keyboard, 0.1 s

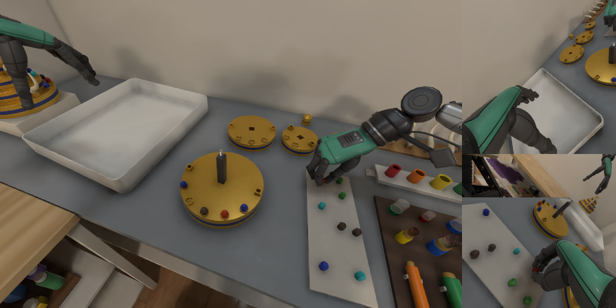R 231 370 277, 0 100 0, -100 0 -2, 5, tips 15 38 124, 24 58 125, 6 57 125, -10 40 61, -21 39 55. L -326 182 346, 0 100 0, -57 0 -82, 96, tips 15 12 123, 21 -106 124, 4 -106 125, -13 -107 122, -28 -104 102. Base. Head -3 31. Camera 404, 1 72 70, 100 -1 0

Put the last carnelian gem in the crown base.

R> a8 r16 s7 x5 ring 0 0 -1 little -1 0 -1
